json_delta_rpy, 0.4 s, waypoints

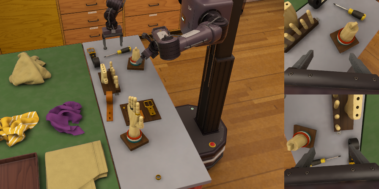R 518 -178 181, -1 0 -100, 100 1 -1, 89. L 362 -63 136, 34 -46 -82, -79 -61 0, 95. Camera 808 1482 1295, -20 -71 -67, -96 27 1

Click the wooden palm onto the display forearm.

{"right": {"position": {"x": 61.3, "y": 79.9, "z": -27.4}, "rotation": {"roll": -0.1, "pitch": -0.4, "yaw": 0.0}, "grip": 0.47}, "left": {"position": {"x": 9.8, "y": 97.9, "z": 12.6}, "rotation": {"roll": 3.2, "pitch": 2.4, "yaw": 14.6}, "grip": 0.50}}
